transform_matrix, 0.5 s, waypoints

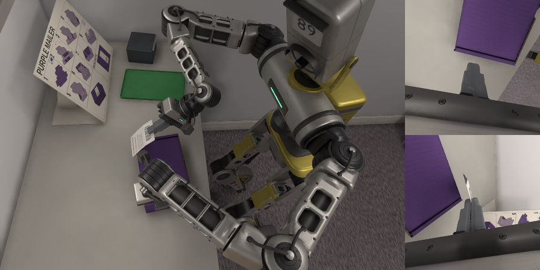R 457 -63 177, 77 -3 -64, 64 -4 77, 0. L 479 141 141, 0 -14 -99, -100 0 0, 0. Base. Camera 495 419 892, -21 -50 -84, -96 27 8
right matrix: 0.053 0.639 0.767 0.457 0.999 -0.041 -0.035 -0.063 0.010 0.768 -0.640 0.177; gripper: 0.000
left matrix: 0.000 -1.000 0.003 0.479 -0.990 -0.001 -0.141 0.141 0.141 -0.003 -0.990 0.141; gripper: 0.000
base: 0.000 0.000 0.000

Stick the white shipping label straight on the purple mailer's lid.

right matrix: 0.024 0.640 0.768 0.444 1.000 -0.019 -0.016 -0.006 0.004 0.768 -0.640 0.176
left matrix: 0.000 -1.000 0.003 0.479 -0.990 -0.001 -0.141 0.141 0.141 -0.003 -0.990 0.140
